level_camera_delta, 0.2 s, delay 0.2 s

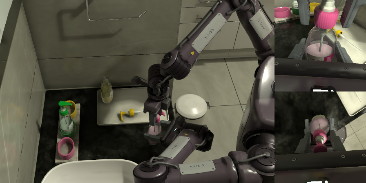R 71 1034 831, 0 100 0, 48 0 88, 44. L 61 1110 834, -81 34 47, 50 0 87, 65. Base. Camera 2014, 0 73 68, 100 0 0

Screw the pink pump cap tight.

R500501500499500500456 L500500500500500500490 B500500500
